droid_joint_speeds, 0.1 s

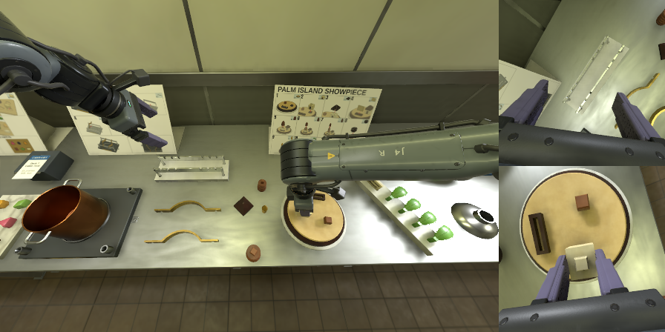R joints 121 20 -126 112 -75 20 92, 428 -191 101, -5 -30 -95, -98 18 0, 39. L joints 131 46 -113 95 -69 18 -108, 593 258 305, 40 -20 -90, -87 -39 -30, 94. Torso joints 553. Base. Camera 231 -1 635, 56 -1 -83, -2 -100 0

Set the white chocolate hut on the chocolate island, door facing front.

[-0.02, -0.02, -0.07, 0.00, 0.08, -0.04, 0.02, 0.64, -0.01, 0.01, 0.00, 0.02, 0.01, -0.02, 0.01, 0.00, 0.009, 0.000, 0.000, 0.00]
